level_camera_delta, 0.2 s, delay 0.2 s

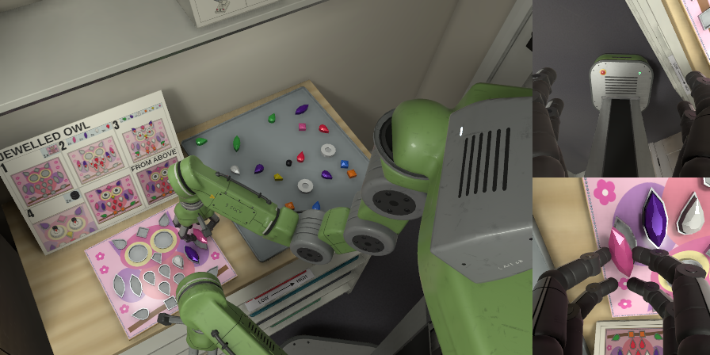R -119 1175 592, 0 100 1, -88 1 -48, 18, tips 18 -16 147, 18 18 147, -18 14 145, -18 -12 145. L -67 1089 286, 0 100 0, 11 0 99, 126, tips 18 74 147, 18 -74 147, -18 -74 147, -18 74 147. Base. Camera 1224, 4 84 54, 100 -5 0

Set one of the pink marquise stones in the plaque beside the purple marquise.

R497507496499504501485t500504499i500495498m500500500r500499500 L500500500 B500500500
